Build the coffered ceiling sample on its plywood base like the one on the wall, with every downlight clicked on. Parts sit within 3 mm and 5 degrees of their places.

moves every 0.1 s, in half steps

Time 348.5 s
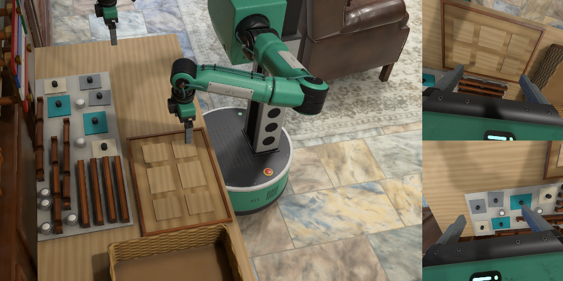C547 R423779630500600500528500404110e431737723 L491787524500600500529500404110e583748526

R501498504 L503498503
B501502503
B504510510
R502500499 B508521519
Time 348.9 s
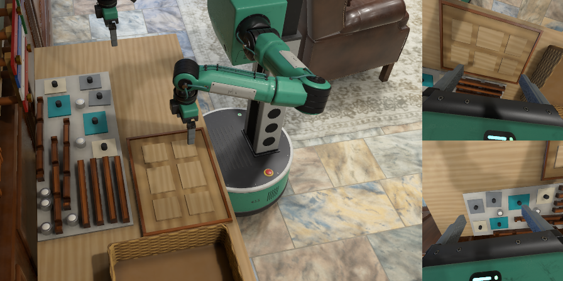C547 R424779627500600500530500405110e430737720 L494786521500600500531500405110e585748524

B512532528
B515542536
B517551543
B519558549
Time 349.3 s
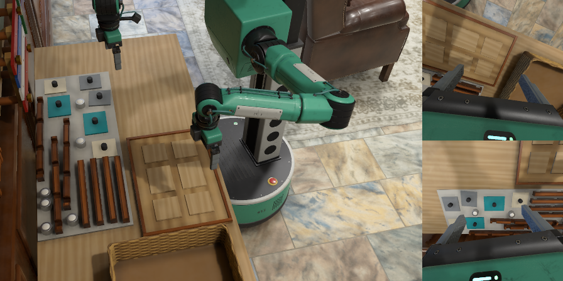C547 R430779591501600500540500409110e427737689 L512787494500600500541500409110e600748510

B520562554
B521565557
B521565557
B521564555
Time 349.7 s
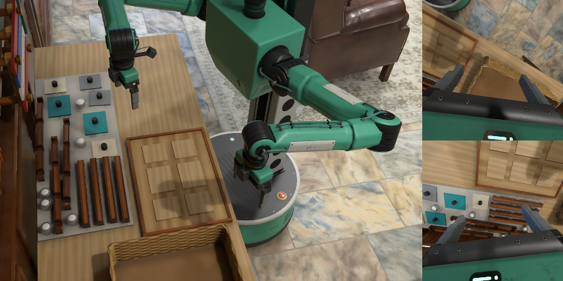C547 R448779543500600501555500416110e428737640 L544787461500600500555501417110e628748492

B520561553
B519556549
B517548543
B514540535
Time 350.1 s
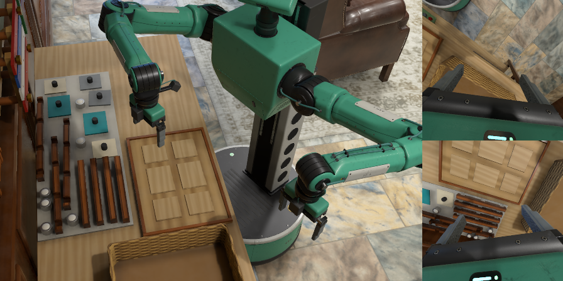C547 R468779506500600501566501425110e435737597 L574787437499600500566501425110e654748479

B511531527
B507520518
hold
hold
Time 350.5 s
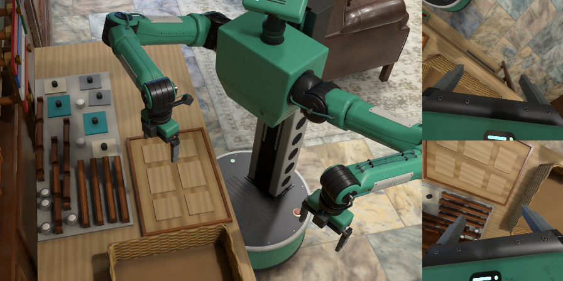C547 R475779495500600501569501428110e440737581 L585787431499600500569501428110e666748475

hold
hold
hold
hold
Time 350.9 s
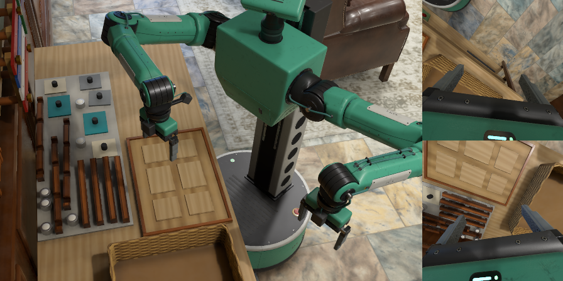C547 R475779495500600501569500428110e440737581 L584787431500600500569500428110e665748475

hold
hold
R488506510500508500460 L499496504
R480518515500516500460
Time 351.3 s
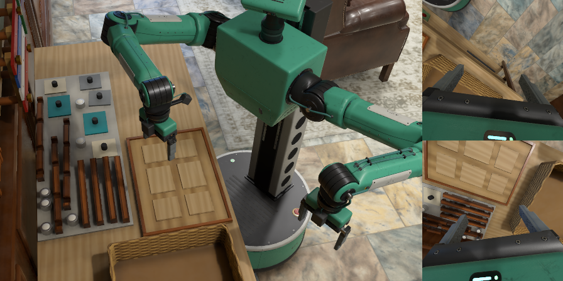C547 R473780496500600501566500425091e440737581 L584787432500600500569500428110e665748475

R464530524500526500460
R451538530500532500460
R446544534500538500467
R446544534498540501500
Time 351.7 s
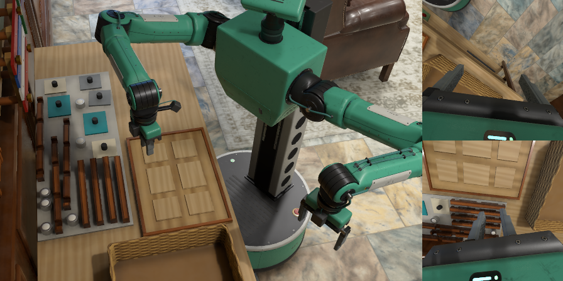C547 R464789502500600501546501411029e433741588 L584787432500600500569500428110e665748475

R446546536500540500500
R446544536500538500500
R444546535500540500500
R444546535500540500500e477518539 L501498504
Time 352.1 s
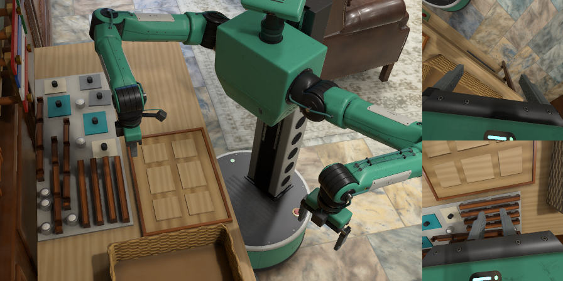C547 R452799508500600500519500402029e427745597 L584787431500600500569500428110e665748475

R444544535500538500500e479518538
R444544535498538501500e481518538
R446546534500540500500
R446546534500540500500
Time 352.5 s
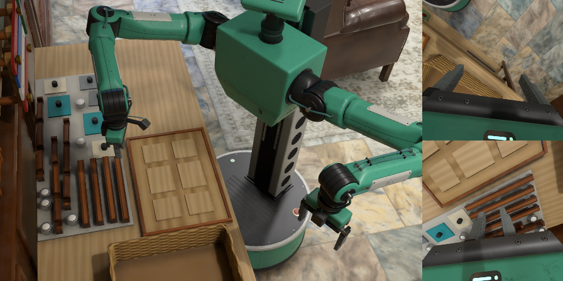C547 R440809515500600500490501400029e423749605 L584787432500600500569500428110e665748475

R444544535500540500500
R444544535498540501500
R444544535498538501500
R446546536500538500500
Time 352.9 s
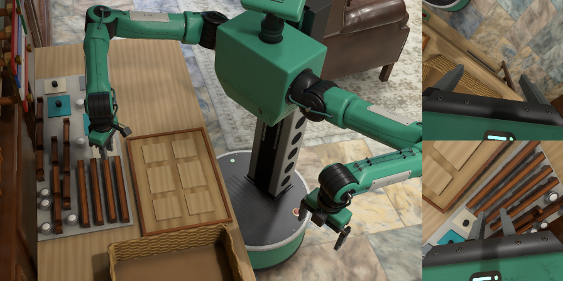C547 R428818522500600500463500407029e419754613 L584787432500600500569500428110e665748475

R444546535500540500500
R446546534500540500500
R444544535500538500500
R444540535500538500500e493516525
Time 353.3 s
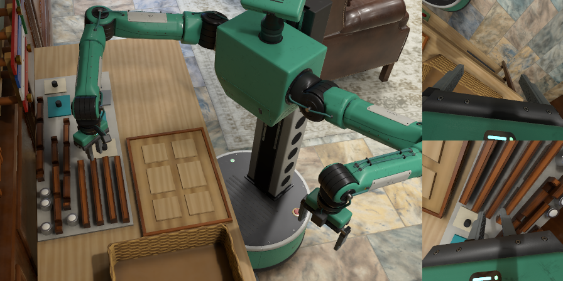C547 R417828528501600500438500422029e417759620 L584787432500600500569500428110e665748475

R446538534500540500500e495514523
R446532534498540501500e495514523
R446526534500538500500
R444520535500540500500
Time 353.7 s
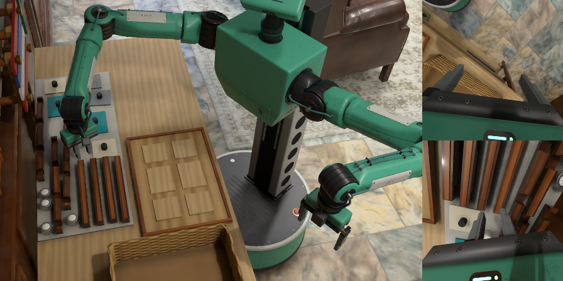C547 R405835535501600500418501443029e416762626 L584787432500600500569500428110e665748475

R444514535500540500500
R446510534501538502500
R446508534501538502500
R448508533500538500500
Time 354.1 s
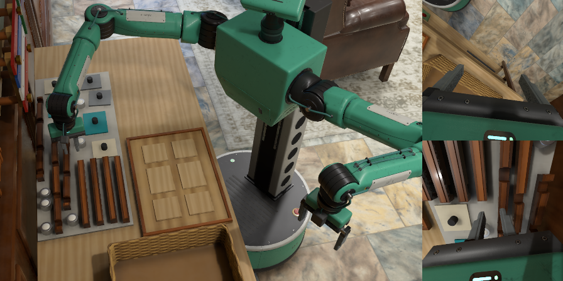C547 R393837541500600500405500468029e415764630 L584787432500600500569500428110e665748475

R457510529498532501500
R471510520498522501500
R485506511
R495502504
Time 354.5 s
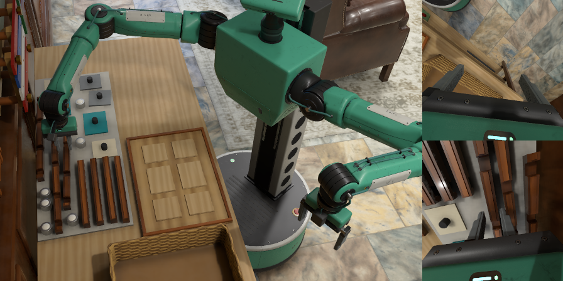C547 R388839545500600499402500481029e415765632 L584787432500600500569500428110e665748475

R501500502500500500500
R503498501
hold
R503502501503500501500
R502510499
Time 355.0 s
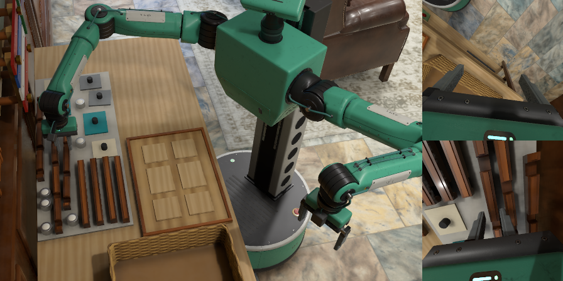C547 R388840545500600500402500482029e415765632 L584787432500600500569500428110e665748475

R502520499
R501528502
R501532502
R501532502
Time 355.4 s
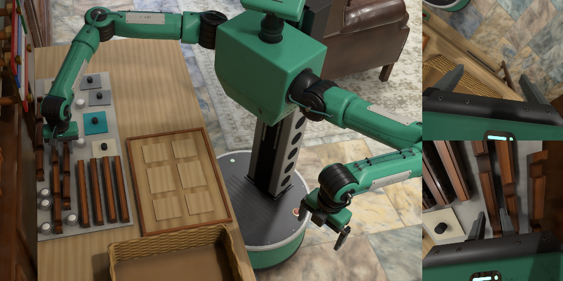C547 R388845544500600501402500481029e414768631 L584787432500600500569500428110e665748475

R501530502e501506489
R499522503e500504487
R501512502e501506496
R501506502
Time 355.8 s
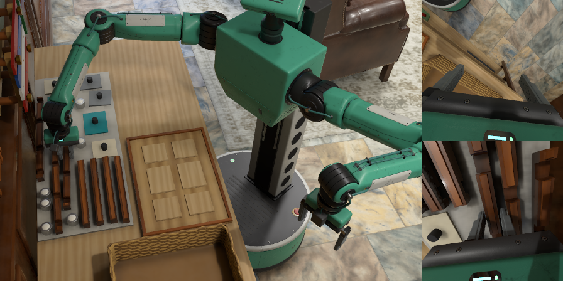C547 R388850544500600501402500482029e415769630 L584787432500600500569500428110e665748475

hold
hold
R501498502500500500471
hold
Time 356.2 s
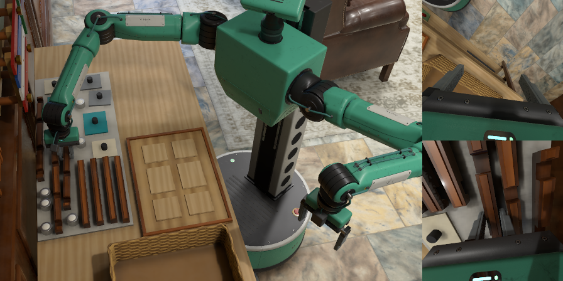C547 R388851544500600501402500482022e414769630 L584787432500600500569500428110e665748475

hold
hold
R501496502
R501482504
R503466503
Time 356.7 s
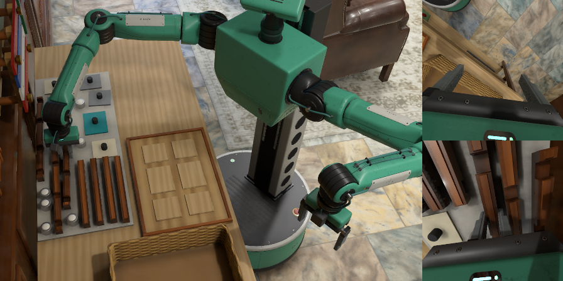C547 R388849544500600501402500481022e415769630 L584787432500600500569500428110e665748475

R511452501
R523450501
R552456498
R578466496
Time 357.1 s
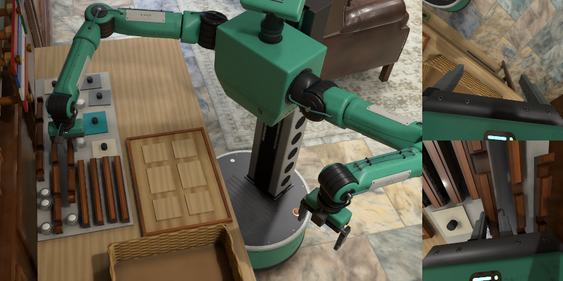C547 R395840544500600501402500482022e415765632 L584787432500600500569500428110e665748475

R599478496
R606486496
R609494494499498498500e502486493
R609494493
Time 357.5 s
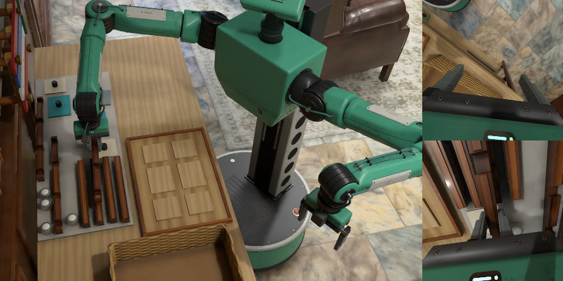C547 R417838543500600501402500481022e415761633 L584787432500600500569500428110e665748475

R609496494
R611496494
R611494494500498500500
R609494494
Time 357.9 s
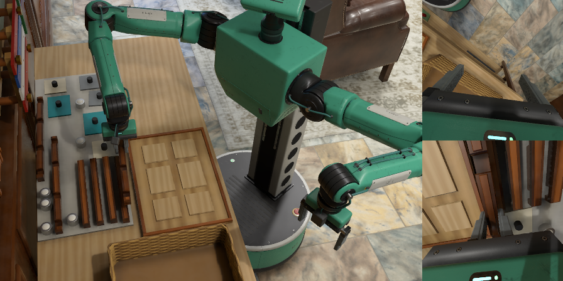C547 R440837541499600501402500480022e416759629 L584787432500600500569500428110e665748475

R609494494e506488454
R609494494499498498500e509486449
R609494494
R611496494
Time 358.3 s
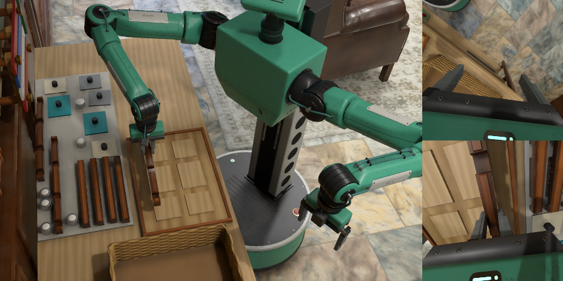C547 R464836540500600501402500479022e417757618 L584787432500600500569500428110e665748475

R609496494
R610496496500498500500
R610494496
R609494494499498498500e534490416
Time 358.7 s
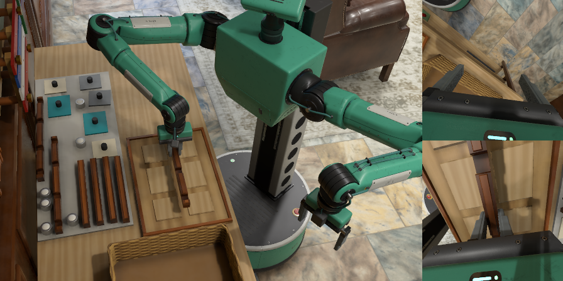C547 R487835539499600501402500479022e422756603 L584787432500600500569500428110e665748475

R609498494499498498500
R605502494
R593516496
R573526498
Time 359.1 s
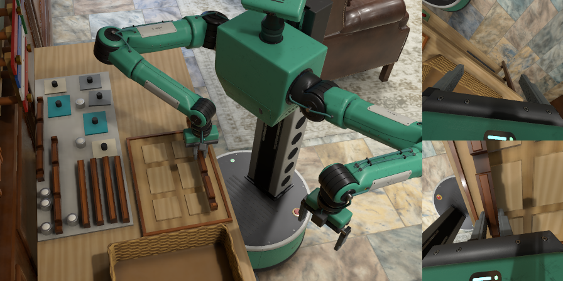C547 R507838537500600501402500478022e431755585 L584787431500600500569500428110e665748475

R542532499
R517530501
R505520503
hold
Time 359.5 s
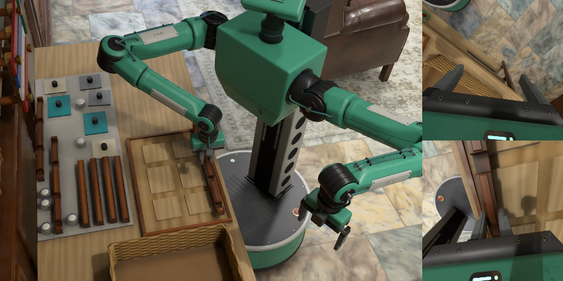C547 R511843537500600501402500478022e434759579 L584787432500600500569500428110e665748475

R501498502
hold
hold
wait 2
R499496504
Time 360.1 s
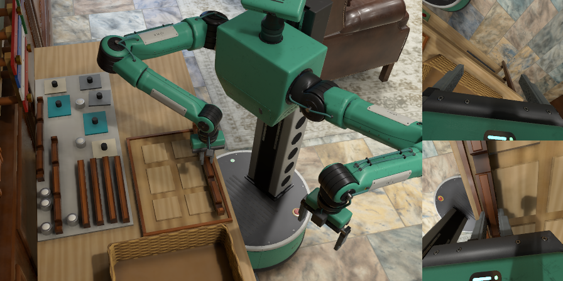C547 R511843537500600501402500478022e434759579 L584787432500600500569500428110e665748475

hold
hold
hold
R501502502500498500500
R500506500
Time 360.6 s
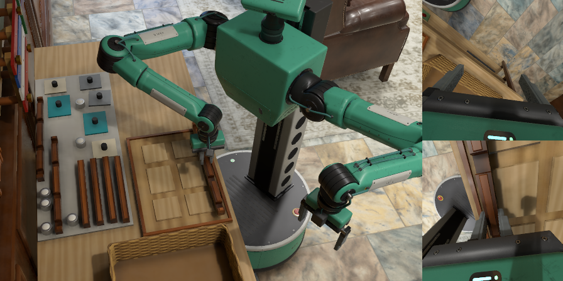C547 R511843537500600501403500477022e434759579 L584787432500600500569500428110e665748475

R500516500
R501522502
R501522502
R501516502498500501500
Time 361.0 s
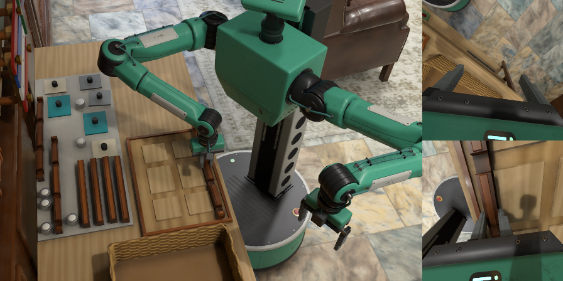C547 R511848537500600501403500477022e434762578 L584787432500600500569500428110e665748475

R499514503
R499510504
hold
R501502502
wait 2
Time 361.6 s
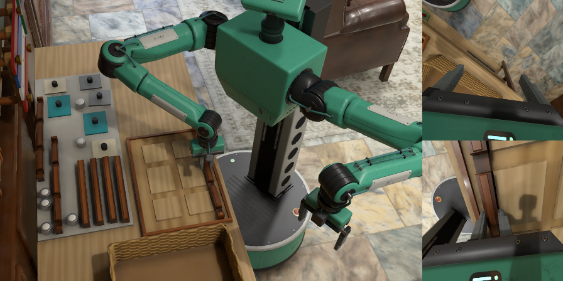C547 R511849537500600500403500477022e434764578 L584787432500600500569500428110e665748475

R501502502500500500511
hold
hold
hold
R499492503
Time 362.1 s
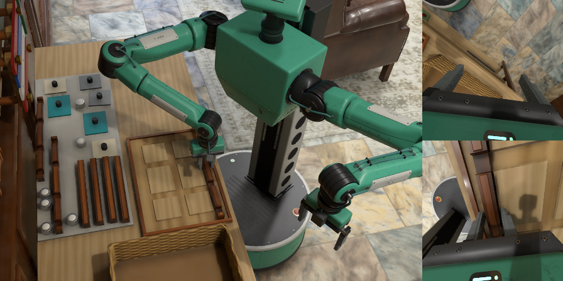C547 R511850537500600501403500477032e434764578 L584787432500600500569500428110e665748475

R499476503
R499456503
R497442503e499462511
R481442500e491460524
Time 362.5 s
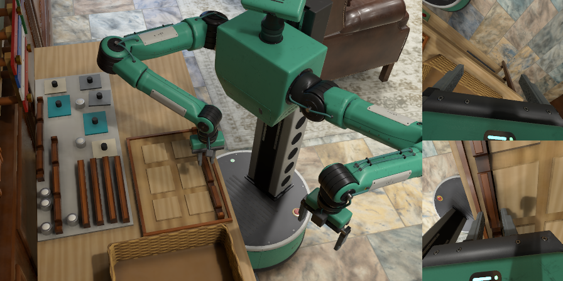C547 R511842537500600500403500477033e434759580 L584787432500600500569500428110e665748475

R456452495
R428468491
R404482489
R393494488
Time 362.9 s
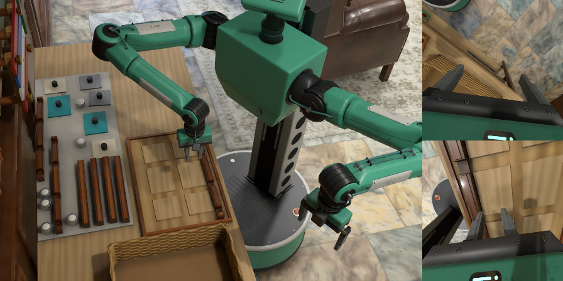C547 R497835535500600500403500477033e428755591 L584787432500600500569500428110e665748475

R388500485
R388502485e476506556
R388502485e479504553
R388502485
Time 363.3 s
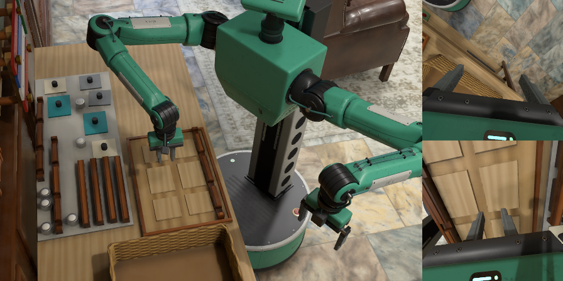C547 R474835531500600501403500477033e421756604 L584787432500600500569500428110e665748475

R389502487
R388502485
R388502485
R388502485
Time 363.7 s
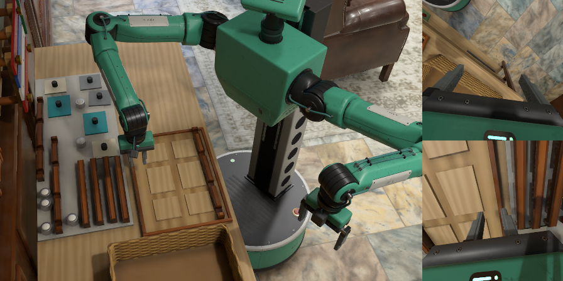C547 R450836527500600501403501477033e419759612 L584787432500600500569500428110e665748475

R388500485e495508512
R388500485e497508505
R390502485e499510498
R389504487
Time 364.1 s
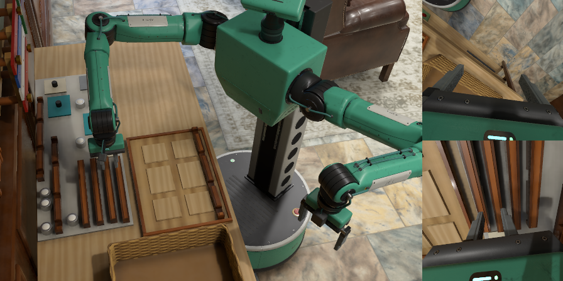C547 R427837523500600501403501477033e418761614 L584787432500600500569500428110e665748475

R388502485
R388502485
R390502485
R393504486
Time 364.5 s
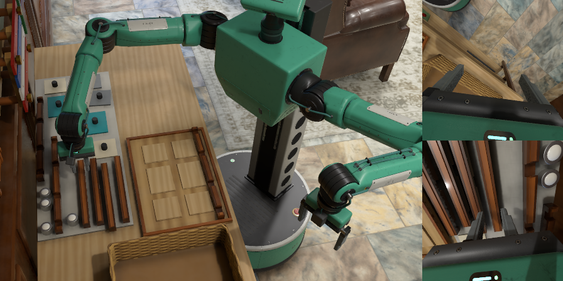C547 R403838520500600501403501477033e418765610 L584787432500600500569500428110e665748475

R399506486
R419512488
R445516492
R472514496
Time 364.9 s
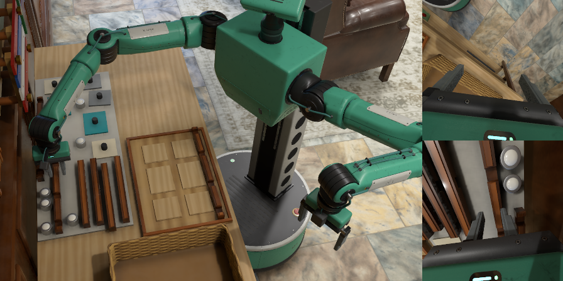C547 R386840517500600501403501477033e421770602 L584787431500600500569500428110e665748475

hold
R501500502
hold
R501498502500502500500
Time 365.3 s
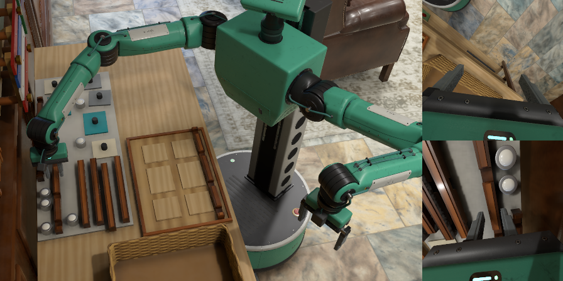C547 R385842517500600501403500477033e421770601 L584787432500600500569500428110e665748475

hold
hold
R501504502
R498510501
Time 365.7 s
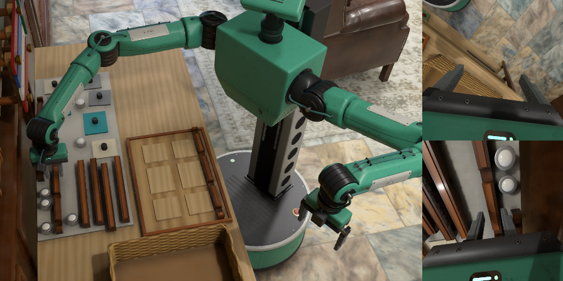C547 R384842516500600501402500478033e421771601 L584787432500600500569500428110e665748475

R498516501
R501520502
R501526504
R501526504
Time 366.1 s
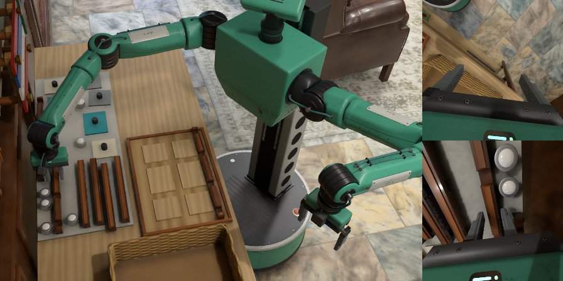C547 R384846516500600501402500478033e421773600 L584787432500600500569500428110e665748475

R499522503
R499518503
R501512502
hold
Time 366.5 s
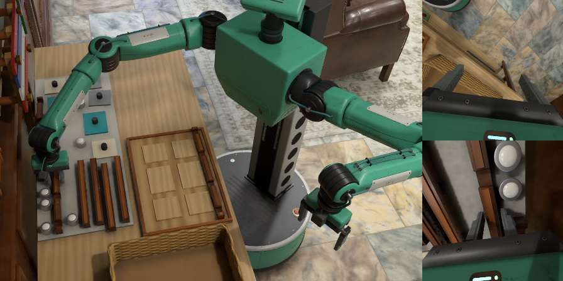C547 R384851516500600501402500478033e422775599 L584787432500600500569500428110e665748475

R501500502
R501498504500500500468
hold
hold
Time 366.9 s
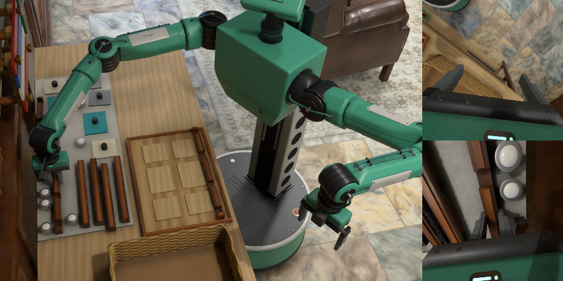C547 R384851516500600501402500478022e422776599 L584787432500600500569500428110e665748475

hold
R499496503
R499484503
R503468501
R509452503
